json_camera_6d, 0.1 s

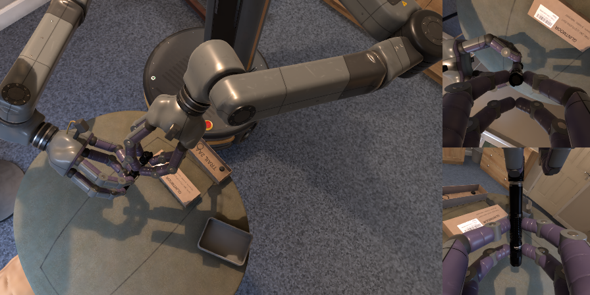R -220 75 809, 82 51 28, -11 60 -79, 11, tips 22 -15 175, 22 15 175, -22 16 175, -22 -18 175. L -160 29 736, -58 60 55, 80 54 26, 16, tips 22 17 176, 22 -18 176, -22 -10 172, -22 8 172. Camera 894, 10 -38 -92
{"right": {"position": [-0.220, 0.075, 0.809], "rotation": [0.569, -0.615, -0.546, -0.109, 0.602, -0.791], "gripper": 0.011, "thumb": [0.022, -0.015, 0.175], "index": [0.022, 0.015, 0.175], "middle": [-0.022, 0.016, 0.175], "ring": [-0.022, -0.018, 0.175]}, "left": {"position": [-0.160, 0.029, 0.736], "rotation": [0.139, -0.594, 0.793, 0.803, 0.536, 0.260], "gripper": 0.016, "thumb": [0.022, 0.017, 0.176], "index": [0.022, -0.018, 0.176], "middle": [-0.022, -0.010, 0.172], "ring": [-0.022, 0.008, 0.172]}}

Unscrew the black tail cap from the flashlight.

{"right": {"position": [-0.220, 0.075, 0.809], "rotation": [0.571, -0.613, -0.546, -0.109, 0.603, -0.791], "gripper": 0.000, "thumb": [0.022, 0.010, 0.163], "index": [0.023, -0.020, 0.155], "middle": [-0.021, -0.022, 0.153], "ring": [-0.021, 0.017, 0.157]}, "left": {"position": [-0.152, 0.033, 0.741], "rotation": [-0.220, -0.767, 0.603, 0.785, 0.228, 0.576], "gripper": 0.001, "thumb": [0.022, 0.008, 0.173], "index": [0.022, -0.006, 0.172], "middle": [-0.022, -0.009, 0.172], "ring": [-0.022, 0.008, 0.172]}}
